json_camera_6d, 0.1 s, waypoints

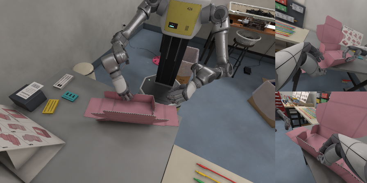R -41 28 833, 36 53 77, 20 76 -62, 0, tips 17 43 133, 23 58 135, 6 55 134, -11 51 130. L 188 17 818, -84 20 51, 24 -71 67, 32, tips 15 -27 134, 25 -75 136, 7 -75 135, -11 -76 132. Base. Camera 1484, 6 -67 -74
{"right": {"position": [-0.041, 0.028, 0.833], "rotation": [0.914, -0.371, -0.165, 0.198, 0.761, -0.617], "gripper": 0.000, "thumb": [0.017, 0.043, 0.133], "index": [0.023, 0.058, 0.135], "middle": [0.006, 0.055, 0.134], "ring": [-0.011, 0.051, 0.130]}, "left": {"position": [0.188, 0.017, 0.818], "rotation": [-0.497, -0.678, -0.542, 0.235, -0.706, 0.668], "gripper": 0.032, "thumb": [0.015, -0.027, 0.134], "index": [0.025, -0.075, 0.136], "middle": [0.007, -0.075, 0.135], "ring": [-0.011, -0.076, 0.132]}, "base": [0.000, 0.000, 0.000]}

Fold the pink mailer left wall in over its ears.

{"right": {"position": [-0.040, 0.032, 0.839], "rotation": [0.913, -0.371, -0.170, 0.195, 0.763, -0.616], "gripper": 0.000, "thumb": [0.010, 0.071, 0.119], "index": [0.021, 0.040, 0.127], "middle": [0.006, 0.052, 0.133], "ring": [-0.011, 0.049, 0.130]}, "left": {"position": [0.235, 0.017, 0.840], "rotation": [-0.484, -0.680, -0.551, 0.240, -0.709, 0.663], "gripper": 0.031, "thumb": [0.015, -0.027, 0.134], "index": [0.025, -0.075, 0.135], "middle": [0.007, -0.075, 0.135], "ring": [-0.011, -0.076, 0.132]}, "base": [-0.001, 0.000, 0.001]}
